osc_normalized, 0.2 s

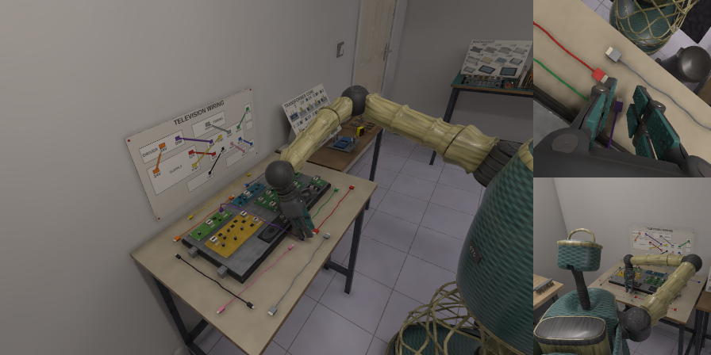R 631 -122 52, -35 2 -94, 8 100 -1, 27. Base. Camera 584 549 718, 20 -81 -55, -98 -20 -7

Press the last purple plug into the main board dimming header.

[0.001, 0.000, -0.074, 0.003, -0.017, -0.007, 0.52, 0.000, 0.000, 0.000]
